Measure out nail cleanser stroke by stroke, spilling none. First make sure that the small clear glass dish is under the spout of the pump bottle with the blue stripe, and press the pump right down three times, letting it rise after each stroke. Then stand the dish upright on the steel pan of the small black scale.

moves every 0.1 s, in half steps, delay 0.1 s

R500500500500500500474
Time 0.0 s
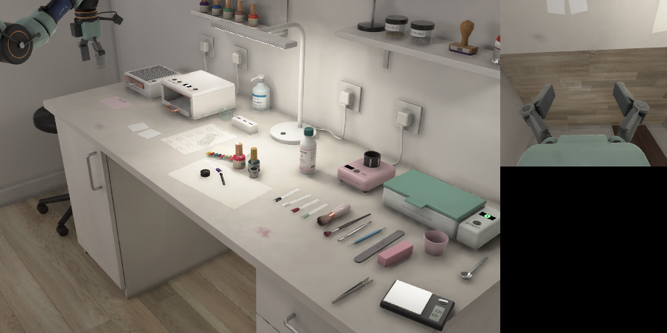C528 R381626642500600500563500422096e349592577

R501508492502498499500
R503522480503496498500
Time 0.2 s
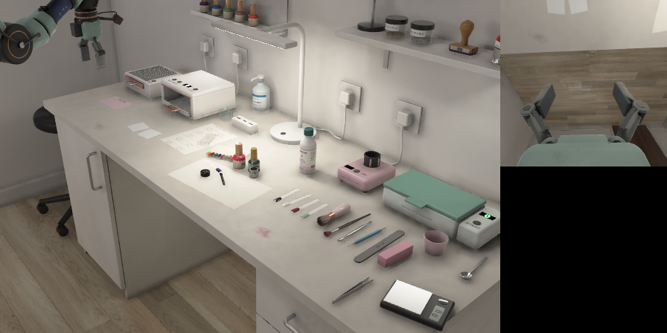C528 R381626642500600500563500423092e349592577

R505540462505494494500
R507558445509492491500
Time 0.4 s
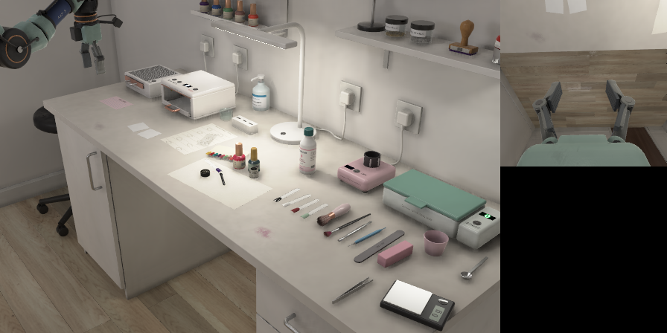C528 R382629639501600502565500424070e348594574

R509568434510490490500
R511572430512488489500
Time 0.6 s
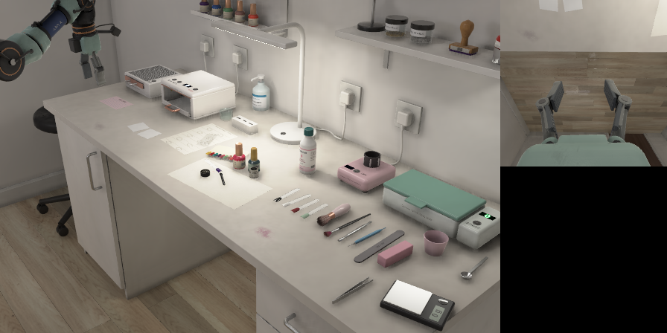C528 R383636632505600506567501426070e346600567

R510570431512488489500
R509574430512488489500
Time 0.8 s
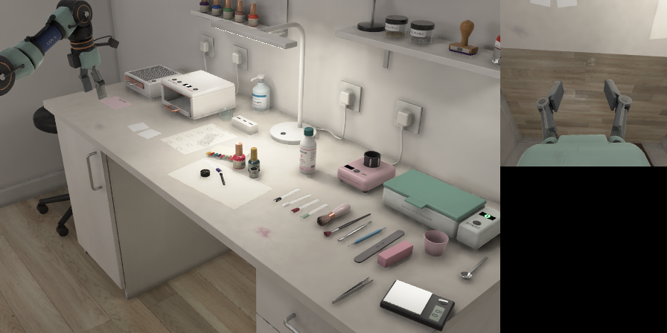C528 R384644625508599510571502429070e342605558

R510572431512488489500
R510572431512488489500
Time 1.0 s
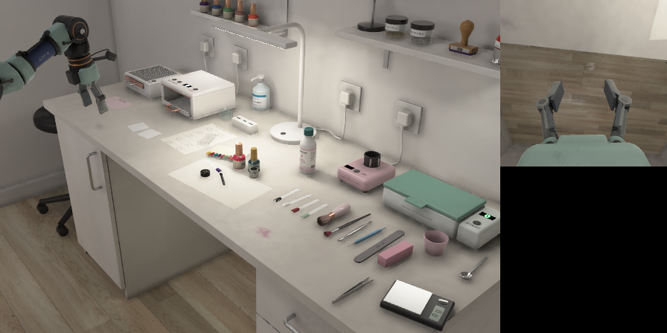C528 R385652617511598515574502433070e338610548

R510572431511488487500
R510572431512488486500
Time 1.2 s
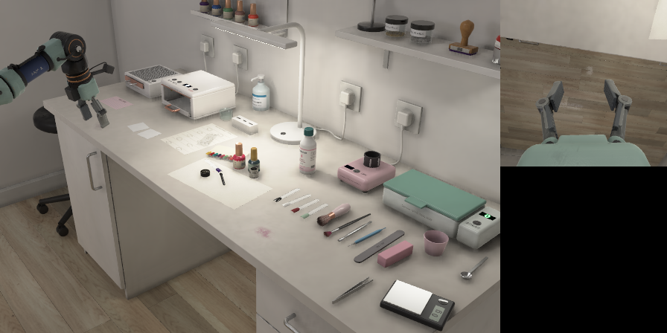C528 R386662608515597521578501437070e331614535

R509566437512490489500
R506558444510490490500
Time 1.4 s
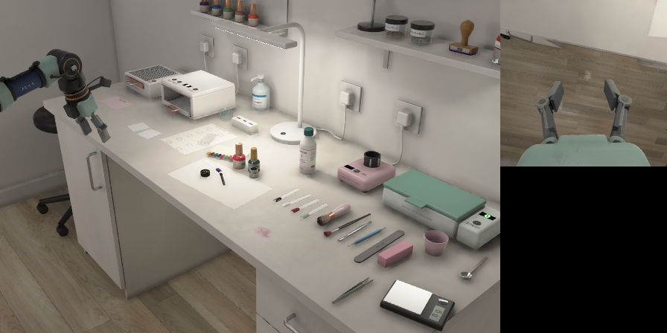C528 R387668602518595525580501440070e329614531

R506546456509492491500
R505532469505496494500
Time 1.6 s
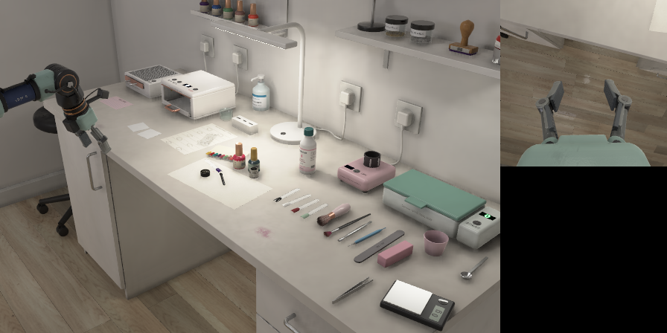C528 R388674596520593530582501443070e323615524

R504518485
R501506494
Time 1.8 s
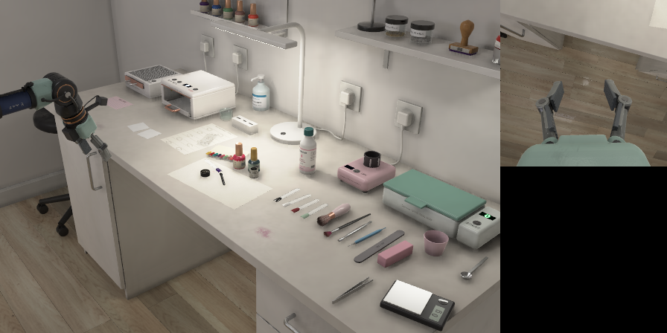C528 R388677594521593531583500444070e322615523

hold
hold
hold
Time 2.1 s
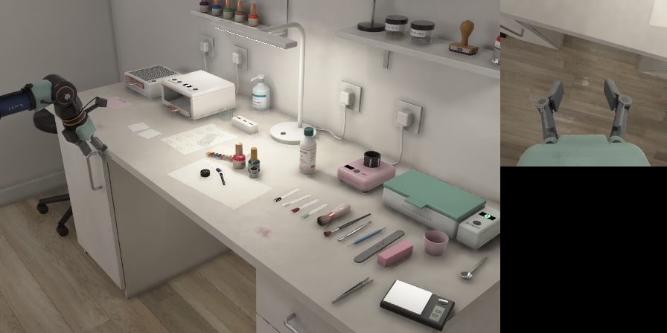C528 R388677593521593531583500444070e321615523

B502500500
B509502500
B518504500
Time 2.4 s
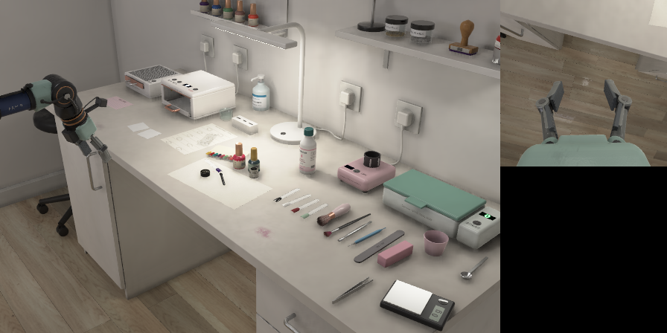C528 R388677593521593531583500444070e322615523

B527505500
B534507500
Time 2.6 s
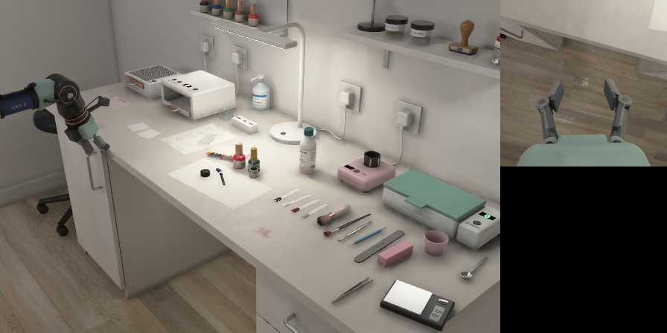C528 R391677596521593531583500444070e324615525

B541508501
B549510501
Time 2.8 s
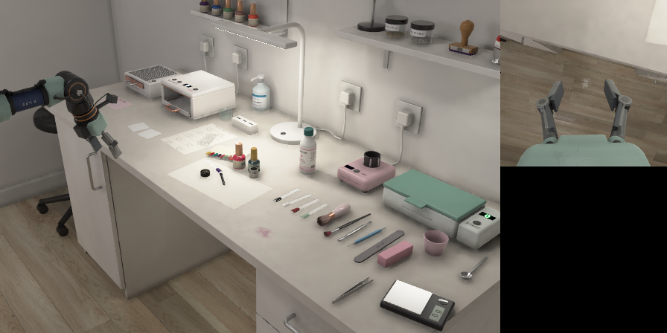C528 R395677602521593531583500444070e328615531

B555511501
B560512500
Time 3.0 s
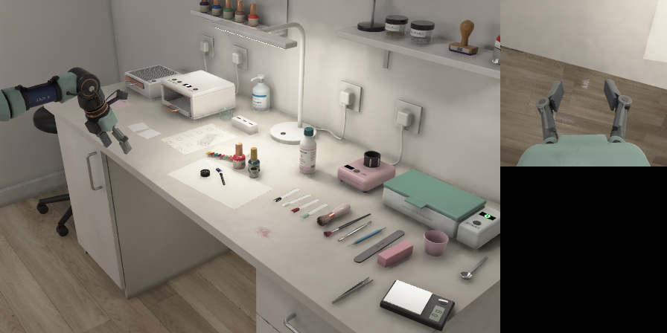C528 R402677610521593531583500444070e335615539

B564513500
B567513501
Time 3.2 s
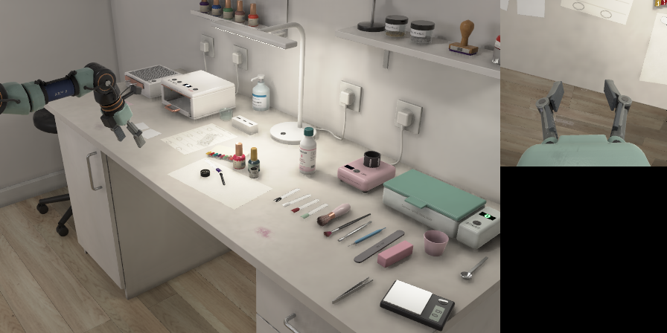C528 R410677620521593531583500444070e343615549

B568513501
R502500499500498500500 B568513501
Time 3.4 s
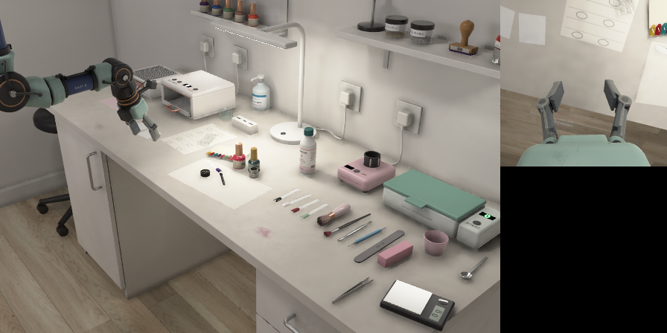C528 R420677632521593531583500444070e353615561

R500500500 B568514500
B567514500
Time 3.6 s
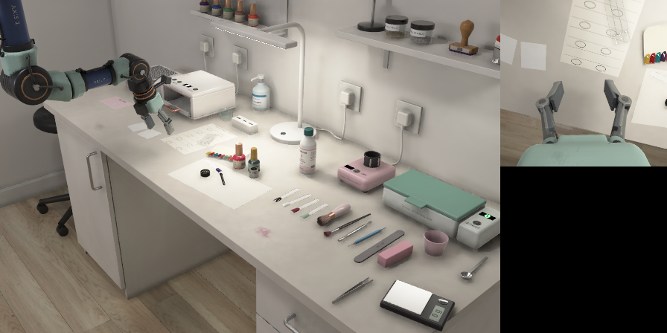C528 R429677643521593531583500445070e363615572

B564513501
B558512501
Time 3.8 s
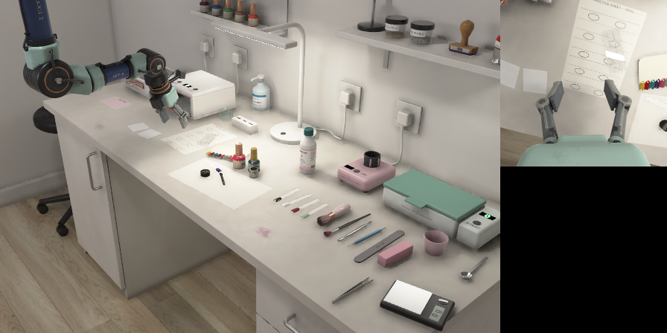C528 R439677655521593531583500445070e372615584

B553511501
B548509500
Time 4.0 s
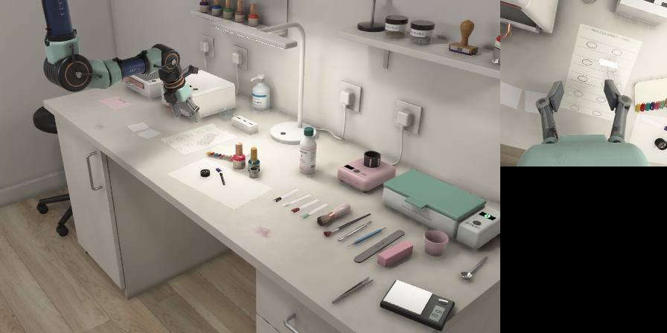C528 R449677668521593531584500445070e384615599

B543508500
B535507500
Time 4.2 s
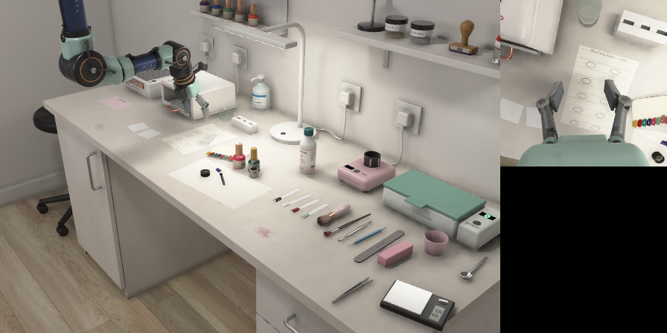C528 R454677675521593531584500445070e388615603

B526505501
B518504501
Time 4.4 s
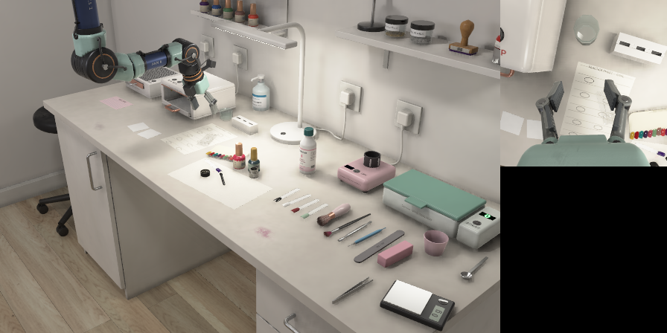C528 R460677682521593531584500445070e395615611

B510502500
hold
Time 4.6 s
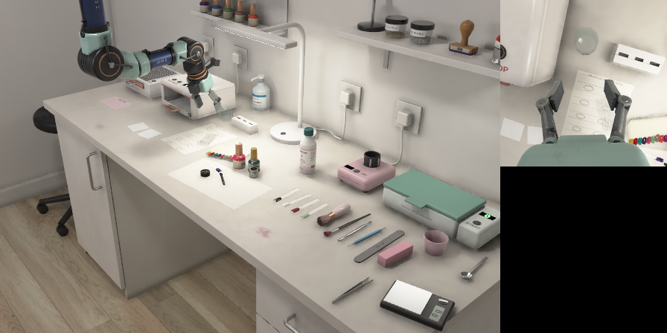C528 R462677684521593531584500445070e396615613

hold
hold
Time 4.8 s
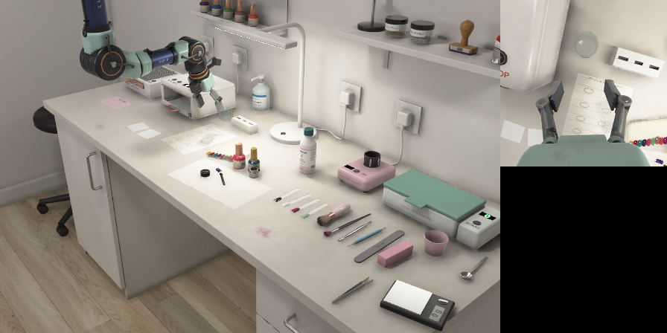C528 R463677685521593531584500445070e396615613

hold
hold
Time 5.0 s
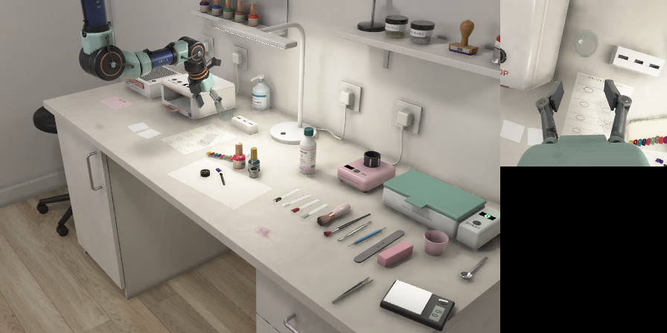C528 R463677685521593531584500445070e396615613

R508506511502502499492
R519512523503502498500
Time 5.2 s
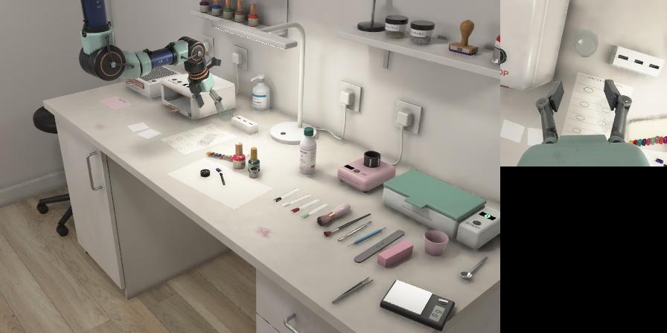C528 R463677685521593531583500445070e396615613

R532516538505504496500
R537522545506506495500
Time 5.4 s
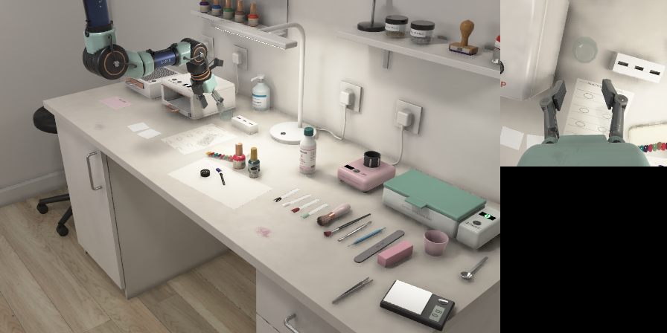C528 R465679688522592532583500444062e398615615

R535524541506504495500
R527526535505502496500
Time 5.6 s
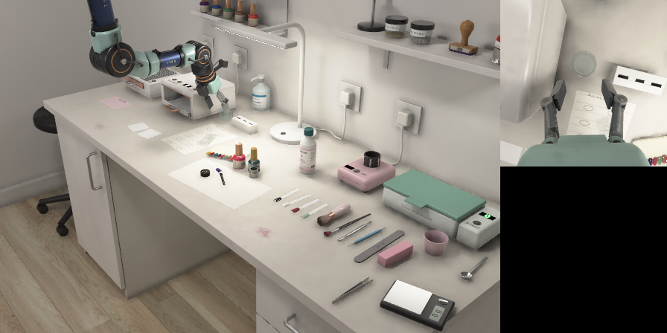C528 R470681693524591534582500442062e402614619

R522528526503502498500
R517528520
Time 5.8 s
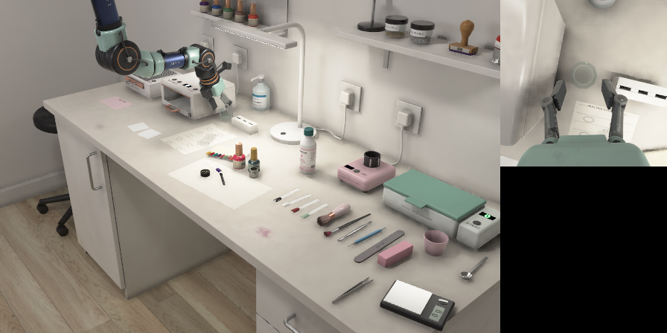C528 R472684697525590535581500442062e405614622

R512526513
R508520511
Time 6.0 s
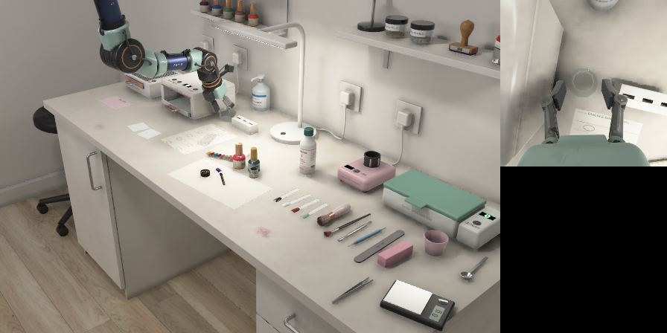C528 R474687699526590535581500441062e408613625

R505510506
hold
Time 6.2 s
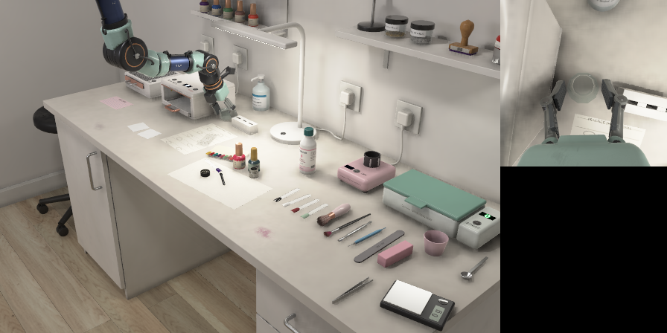C528 R475689700526590535581500441062e409613627

R499500498
R500500500500500500482
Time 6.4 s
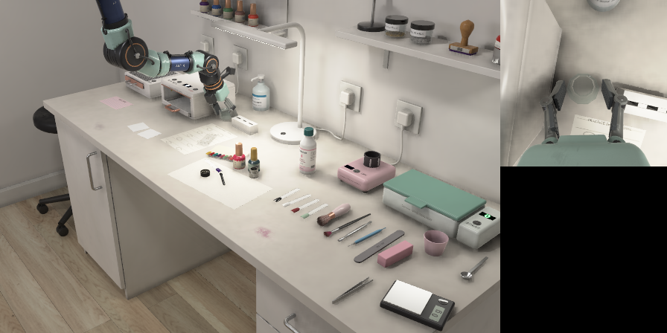C528 R475689700526590535581500441062e410613627

hold
R500500500
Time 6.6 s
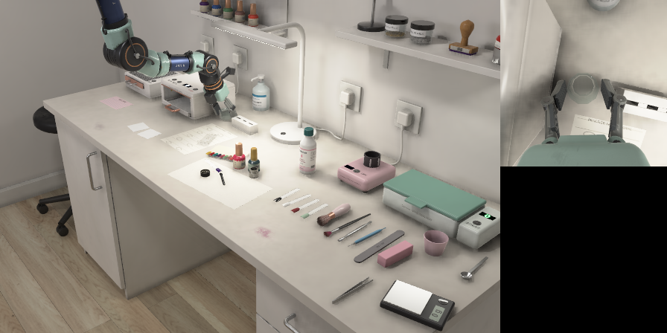C528 R475689700526590535581500441056e410613627

hold
hold
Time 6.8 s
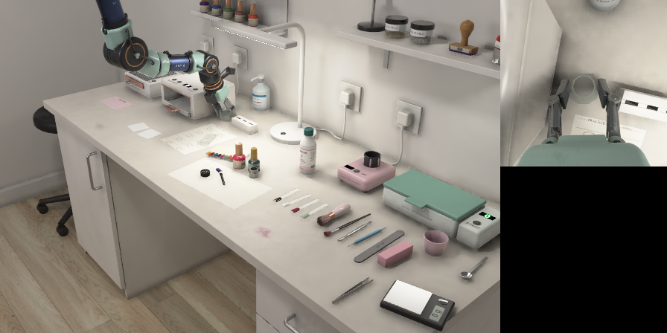C528 R475689700526590535581500441048e410613627

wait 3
R501486502
R508472504
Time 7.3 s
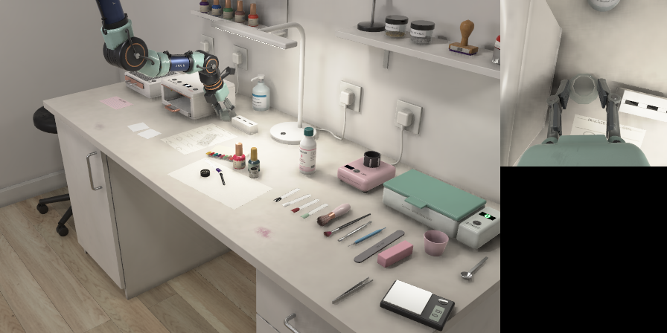C528 R475689700526590535581500441048e410613627

R527470513
R545474522
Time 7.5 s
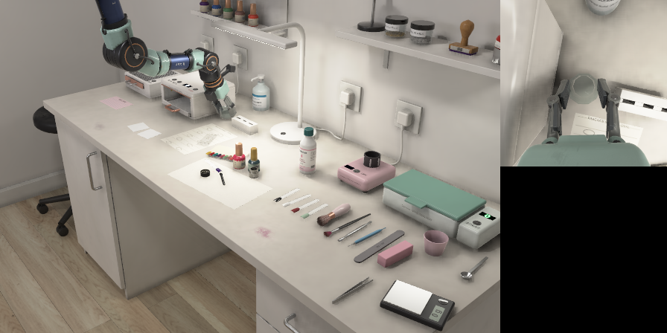C528 R475686700526590535581500441048e409613627

R554480527
R553488526
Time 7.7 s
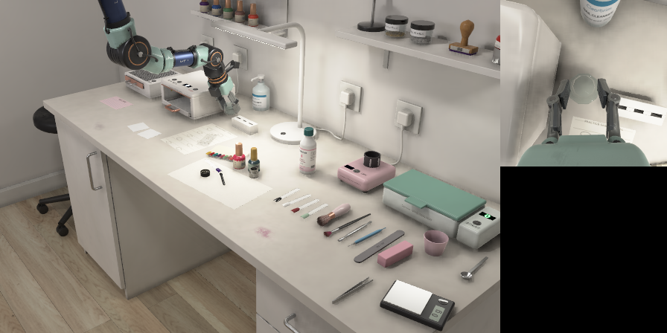C528 R480684703526590535581500441048e413612630

R541494520
R528496512
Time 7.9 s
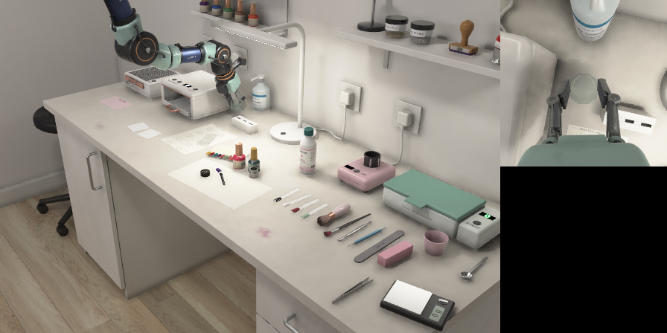C528 R487682706525590535581500441048e420609635

R511498505
hold
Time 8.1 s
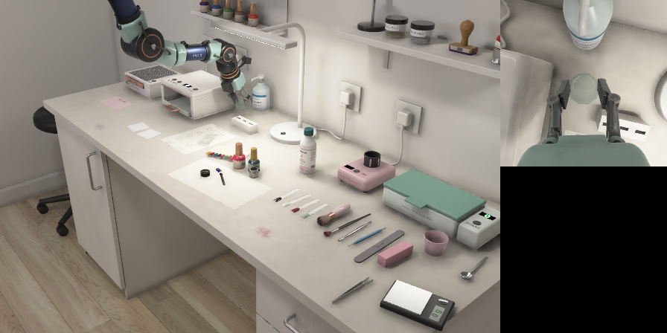C528 R490682707526590535581500441048e421609636

hold
hold
